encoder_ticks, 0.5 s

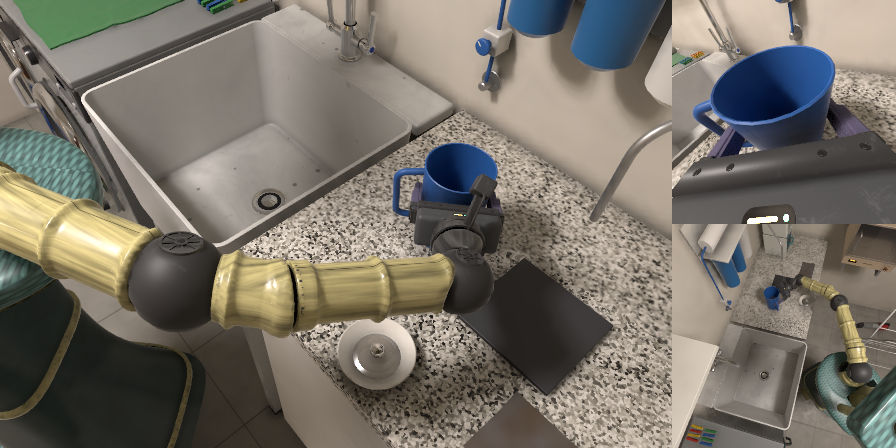R joints 26 87 66 50 4 62 -98, 737 140 410, 7 94 -35, 100 -8 0, 99. Torso joints 693. Camera 612 -413 1005, -7 63 -78, 100 9 -1
2347,3033,2799,2617,2091,2749,935,99,693

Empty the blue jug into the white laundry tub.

2431,2962,2822,2934,2118,2487,956,89,693
